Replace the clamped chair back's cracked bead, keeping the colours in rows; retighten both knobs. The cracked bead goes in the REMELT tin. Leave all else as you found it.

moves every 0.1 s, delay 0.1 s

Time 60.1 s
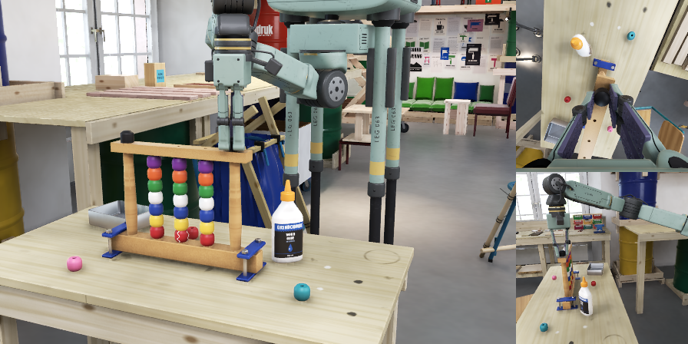C513 R489543493500600500508500400024e488505580

R502499499500438500500
R502498499500437500500
R502498500500438500500
R502497500500441500500
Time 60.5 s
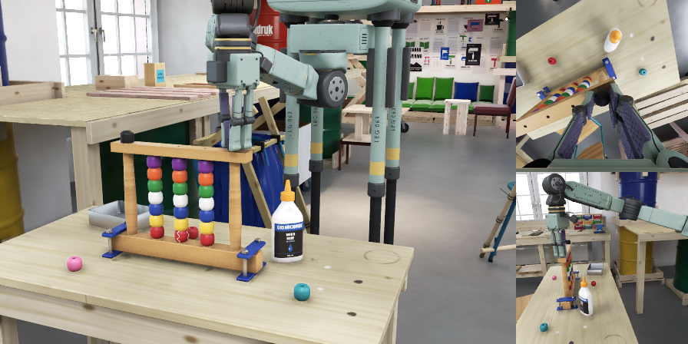C513 R489543493500600500582500443024e488506580

R502497500500461500500
hold
hold
hold
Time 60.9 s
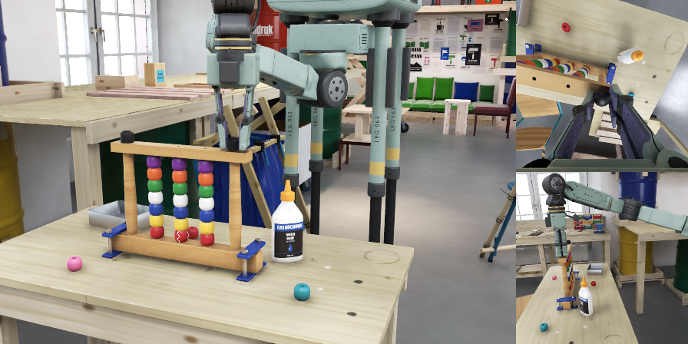C513 R490543493500600500599500485024e488507580

R501497500500500500510
hold
hold
hold
